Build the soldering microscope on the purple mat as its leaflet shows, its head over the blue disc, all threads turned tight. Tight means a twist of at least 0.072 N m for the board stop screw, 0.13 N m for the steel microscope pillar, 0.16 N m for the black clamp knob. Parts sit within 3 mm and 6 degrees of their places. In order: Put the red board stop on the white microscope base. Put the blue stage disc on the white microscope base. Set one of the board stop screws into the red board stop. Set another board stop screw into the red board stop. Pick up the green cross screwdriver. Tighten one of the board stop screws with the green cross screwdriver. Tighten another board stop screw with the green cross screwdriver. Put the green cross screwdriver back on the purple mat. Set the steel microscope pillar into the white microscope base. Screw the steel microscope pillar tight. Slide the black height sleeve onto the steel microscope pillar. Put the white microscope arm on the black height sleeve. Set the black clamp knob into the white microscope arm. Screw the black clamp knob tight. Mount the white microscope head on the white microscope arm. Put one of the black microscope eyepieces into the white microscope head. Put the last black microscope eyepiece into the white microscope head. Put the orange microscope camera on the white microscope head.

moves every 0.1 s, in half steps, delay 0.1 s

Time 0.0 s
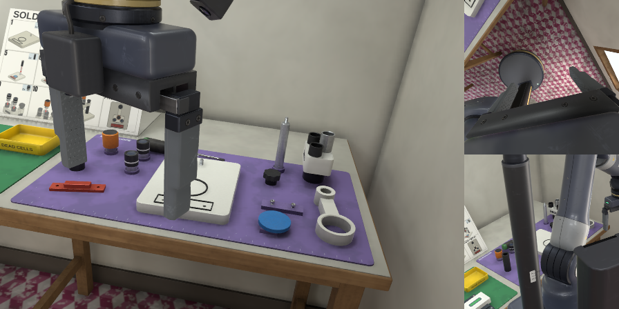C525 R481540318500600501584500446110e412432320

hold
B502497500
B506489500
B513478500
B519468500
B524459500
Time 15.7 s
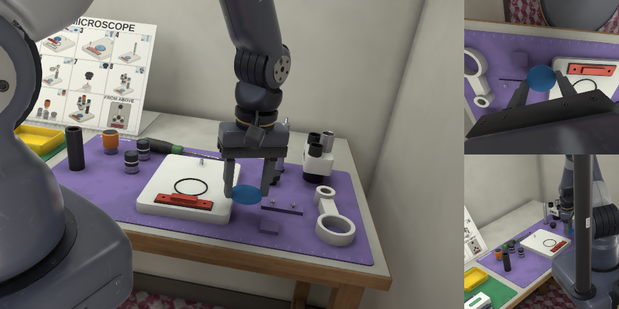C525 R511586395500600500402500481056e488450367

R401498549502538500500
R426514537502530502500
R452526525500520502500
R480520510
hold
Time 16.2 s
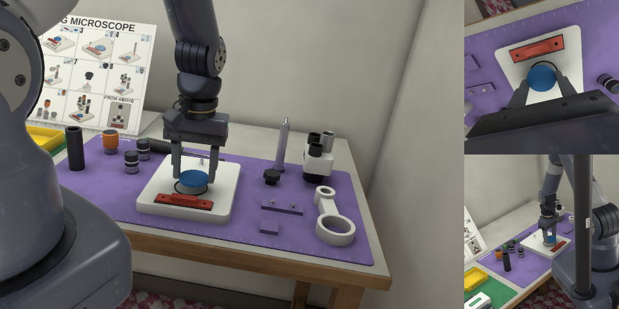C525 R488588406500600500401500511056e475451376

R500500498502500500500
hold
hold
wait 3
R502502498
R502506498
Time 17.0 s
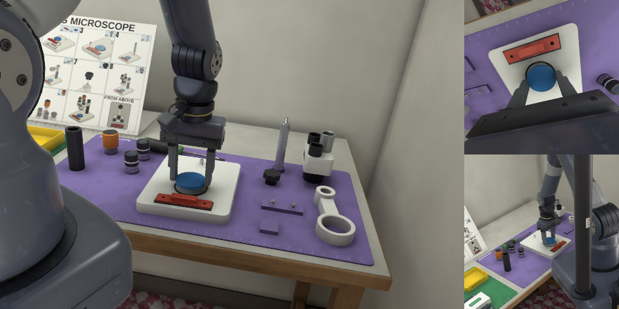C525 R487589406500600500401499512056e475452377

R502512498
R500514498
R500508498
hold
hold
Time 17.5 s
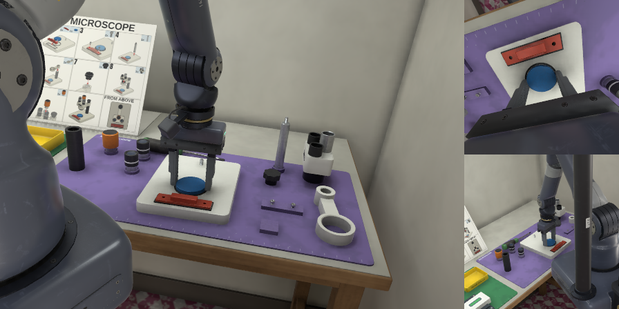C525 R488592406500600500401500512056e476454379

R500500498500500500514
hold
hold
hold
hold
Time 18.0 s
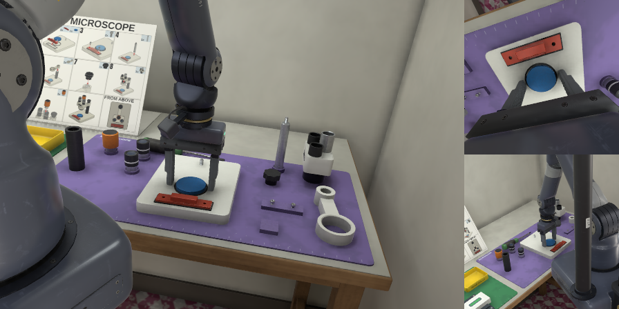C525 R488592406500600500401500512070e476454379

hold
R508480498500468500500
R518462496500436500460
R538468494500418500460
R558486491500410500460
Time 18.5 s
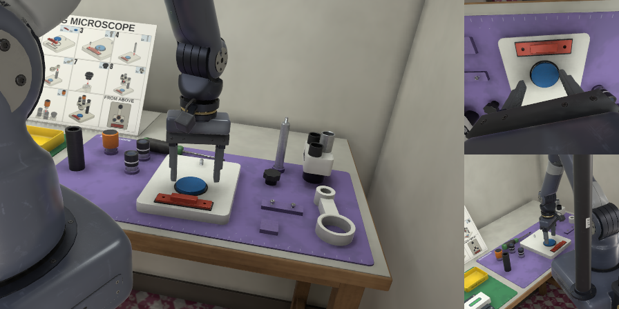C525 R491587406500600500402500480065e476451376

R570500489500408500465
R576504489500408500500
R578506487500406500500
R578506487500404500500
R578506489500404500500
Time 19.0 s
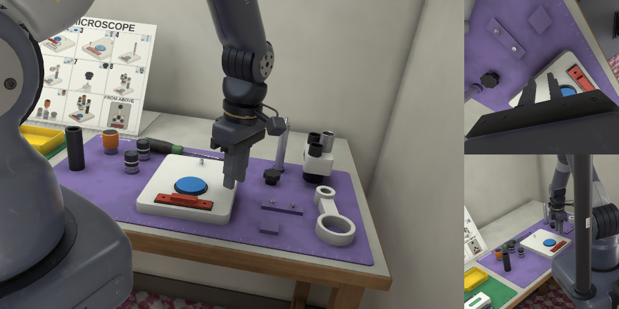C525 R510587403499600500452500412026e486453372

R576504489500406500500
R578504487500404500500
R576504489500406498500
R570506491502416498500
R560504491502426500500
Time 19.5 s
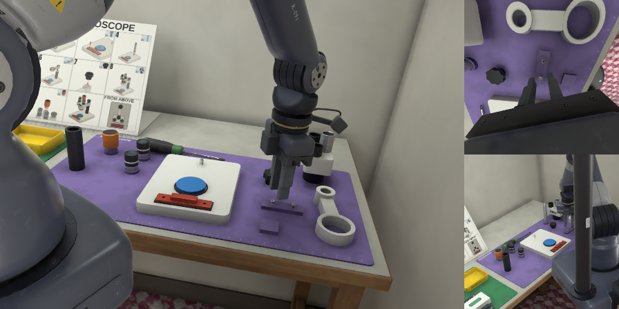C525 R531589401499600500537500407026e498459369

R536502494500456500500
R510500496500486498500
hold
R498498500500500500500
hold
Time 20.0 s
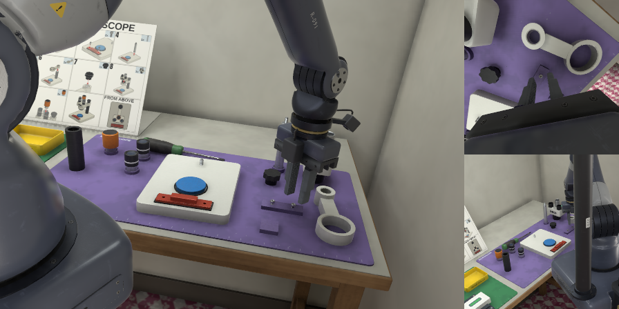C525 R538590400500600500561501420026e502462367

hold
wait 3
R498508498
R496520500
R496524500
R498520500
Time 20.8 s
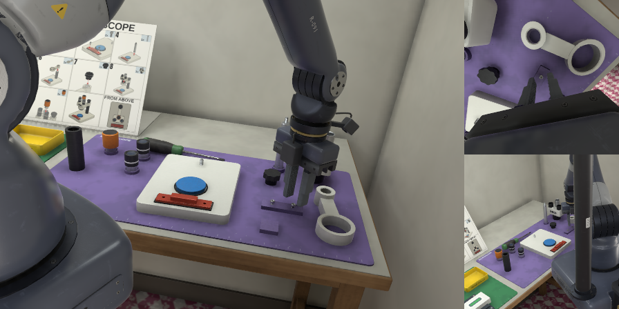C525 R537592400499600500560501420026e503463368

R498510498
R500502498
hold
R500500498500500500474
hold
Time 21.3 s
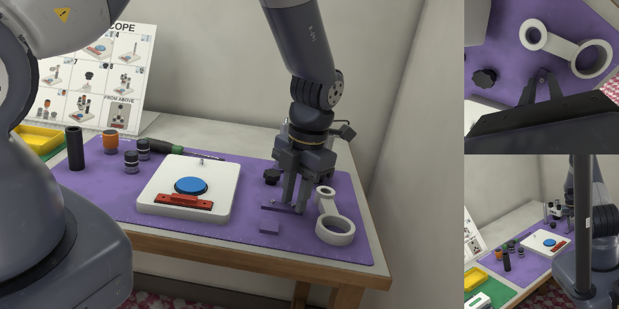C525 R537595401499600500560501420026e504465369

hold
hold
hold
hold
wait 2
R498474500500468500500
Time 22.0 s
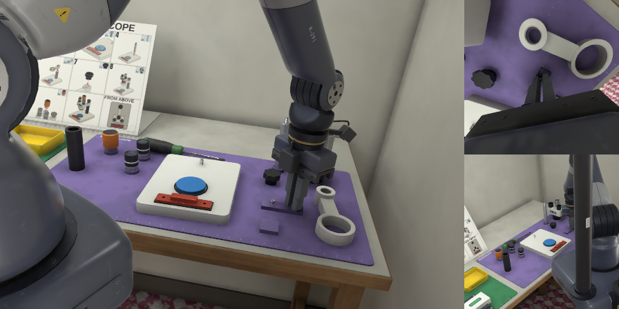C525 R537595400499600500560501420008e504465369

R494450498500436500500
R484444494500418500500
R470456492500408500500
R452474489500406500500
R438488487500404500500
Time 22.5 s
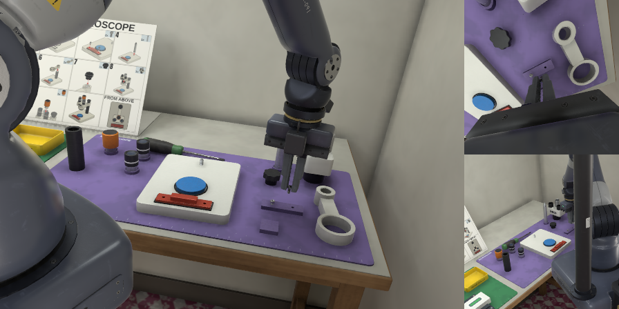C525 R533584400499600500597501475008e498457366

R430500485500404500500
R424504483500404502500
R422506483500404502500
R422506483502404500500
R422506483502404500500
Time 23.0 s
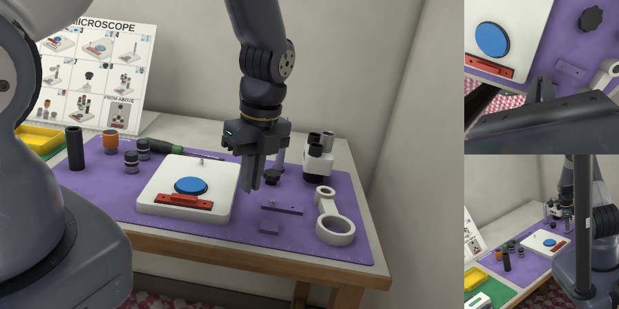C525 R513585395499600500580501560008e489451366

R424506483500406500500
R432506485500414500500
R442504487500426500500
R464502492500454502500
hold
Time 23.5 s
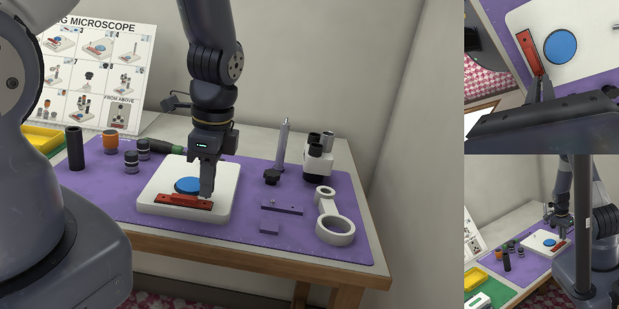C525 R495586391500600500515500599008e481447368

hold
hold
hold
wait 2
R506504496
R510508492
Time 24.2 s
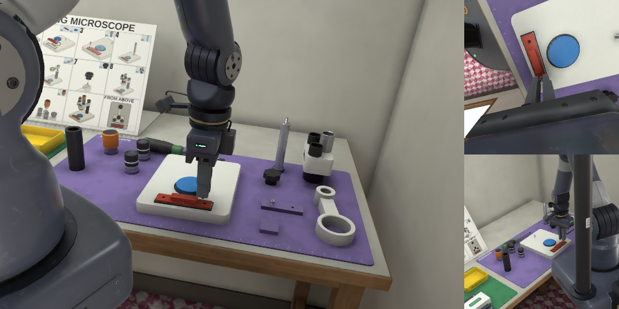C525 R495586391499600500513500599008e480447368

R506508494
R500506498
R498504500
R498504500
hold
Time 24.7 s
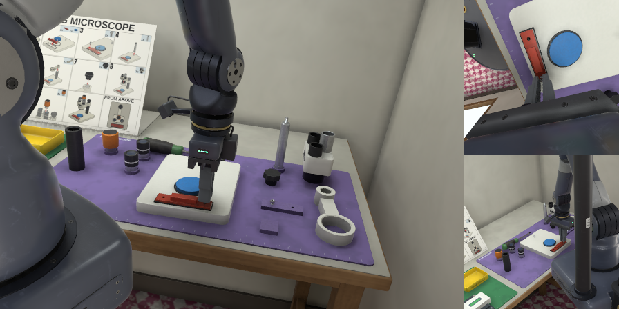C525 R496588391499600500513500599008e482449369

R500502498
hold
hold
hold
R500502500
R500506500
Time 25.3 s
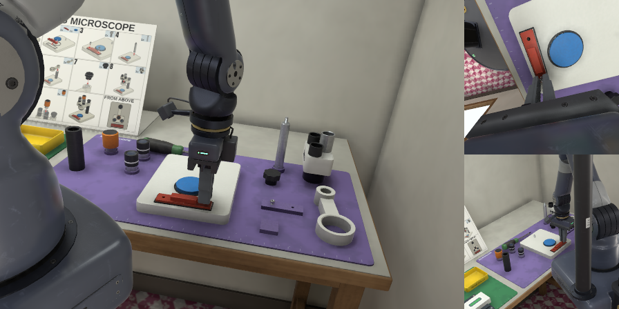C525 R496589391499600500513500599008e482449370

R500508500
R500506498
R500504498
hold
hold
R500500498500500500510
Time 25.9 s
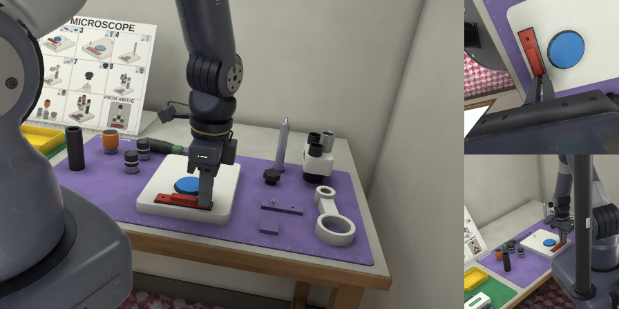C525 R496590391499600500513500599008e483450371

R500500498500500500508
hold
hold
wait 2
R508480502500510500500
R520462506500524500510
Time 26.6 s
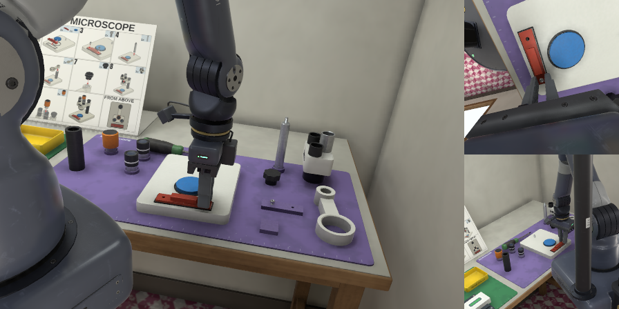C525 R496591391499600500513500599016e483451371

R544472513500550500500
R564494519500574500500
R574506523500586500500
R576510523500590500500
R576510523500590500500
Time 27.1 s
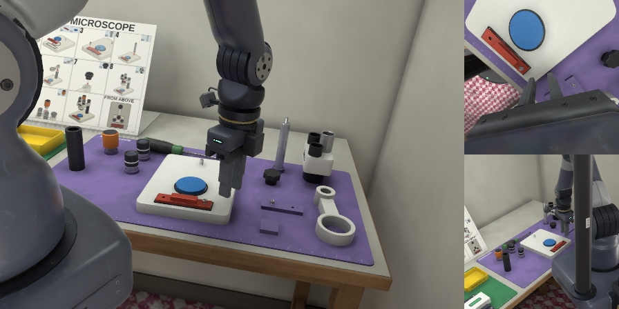C525 R508586395499600500560500580026e487450368

R574510523500586498500
R566510521500576498500
R550508515500562500500
R528504508500536500500
hold
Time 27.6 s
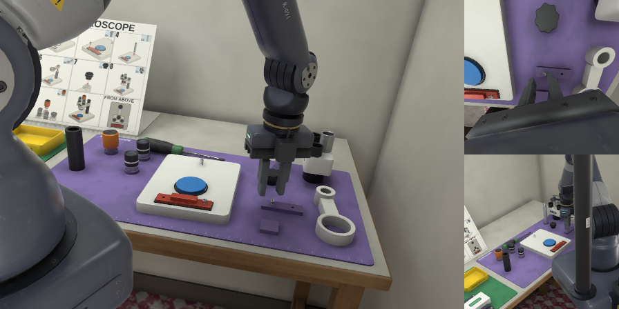C525 R527589401499600500598501518026e496458369

hold
R498498498500500500500
hold
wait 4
R498510500
R496522500
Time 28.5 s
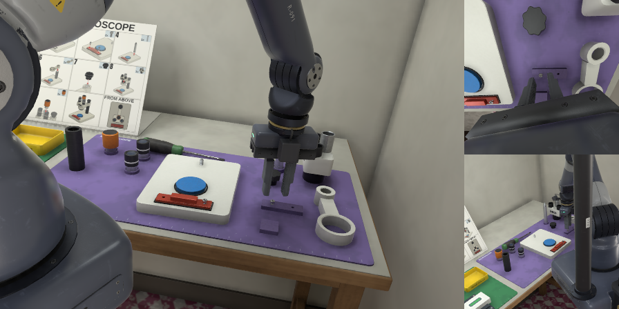C525 R528589402499600500599501513026e497459369

R496526500
R498520500
R500512498
R500502498
hold
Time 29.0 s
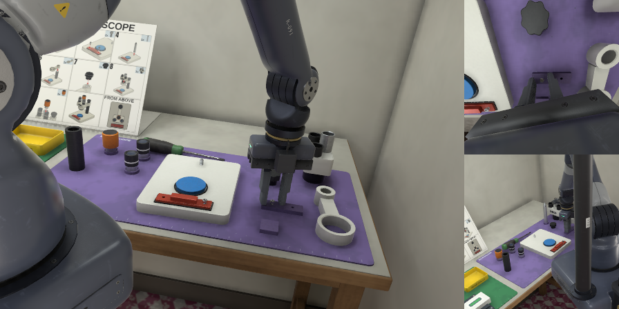C525 R527595402499600500599501513026e499463372

R498498498500500500474
hold
hold
hold
hold
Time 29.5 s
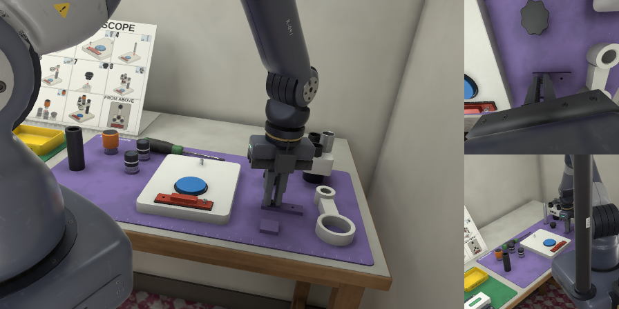C525 R527595402499600500599501513009e499462372

hold
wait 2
R496470498500524500500
R488444496500552500500
R454444493500576500500
R420462487500590500500
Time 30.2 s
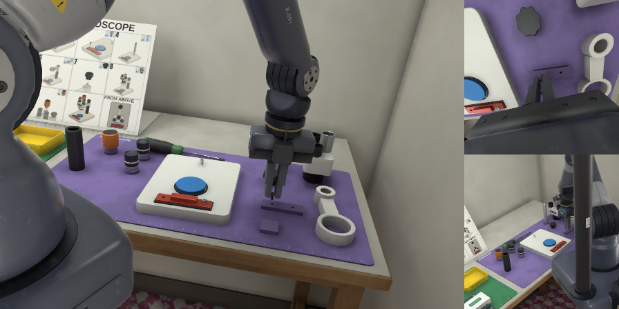C525 R526589402499600500600501494008e496458369

R398474483500598500500
R390480481500602500500
R388482479500604502500
R388484479500604502500
R390490481500600502500
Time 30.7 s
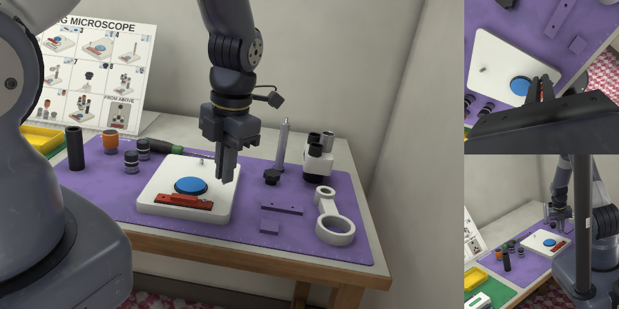C525 R500581397500600500557500418008e480446367

R400500483500592502500
R428522489500568502500
R458540492500538500500
R482530496500518500500
R496510498
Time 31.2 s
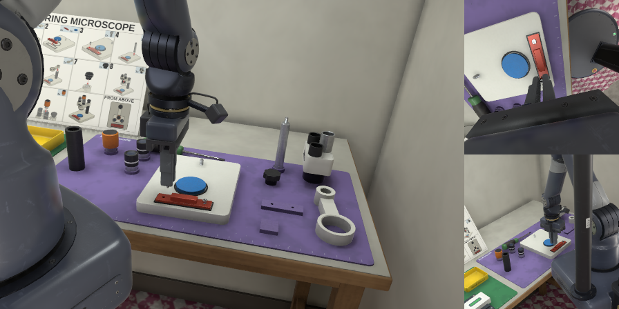C525 R478585393500600500490500401008e469445371

hold
hold
hold
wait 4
R498504498
R496510498
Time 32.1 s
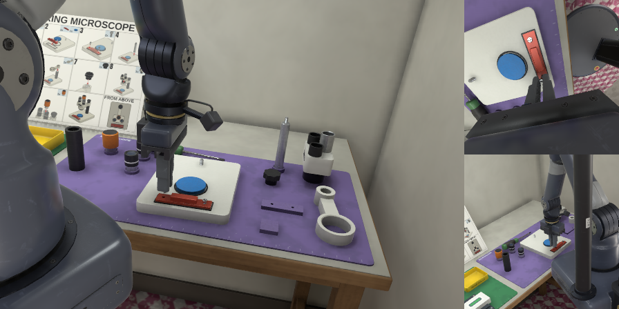C525 R477586393500600500487500401008e469446372

R498508498
R500506498
R502504498
R502504498
hold
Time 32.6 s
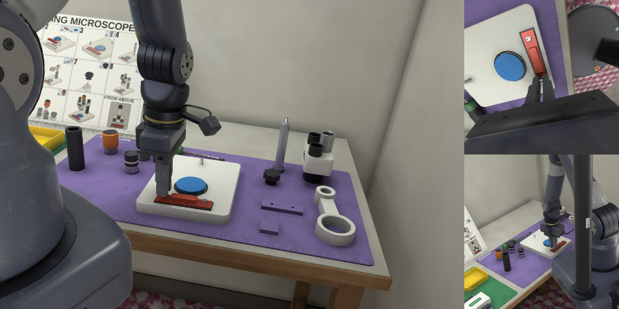C525 R477588393500600500487500401008e470447374

R500502498
hold
hold
hold
R500502500
R500506500
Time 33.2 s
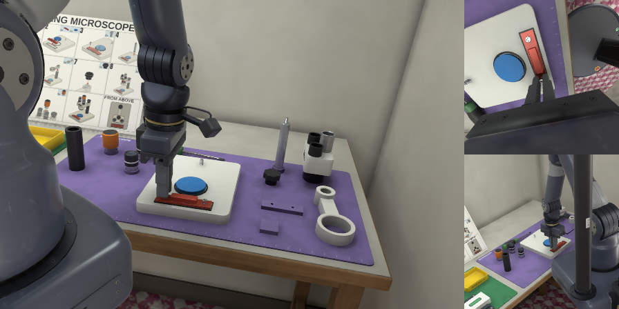C525 R477589393500600500487500401008e470448375

R500508498
R500506498
hold
hold
R500500500500500500510
